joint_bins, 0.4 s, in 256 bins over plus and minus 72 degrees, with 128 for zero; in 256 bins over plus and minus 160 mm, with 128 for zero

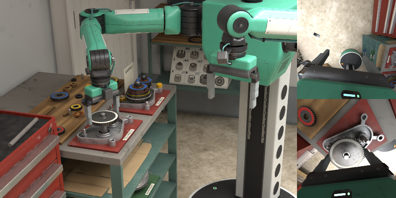R joints 93 53 -97 101 -90 85 -30, 595 -298 86, 0 -1 -100, -98 21 0, 108. L joints 115 35 -100 76 -72 98 -139, 675 236 307, 0 0 -100, 0 -100 0, 110. Torso joints 599. Base. Camera 1765 771 836, -74 -55 -40, -58 81 -3

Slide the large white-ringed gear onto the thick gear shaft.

122 127 126 127 123 122 128 227 128 128 128 128 128 128 128 255 128 128 128 128
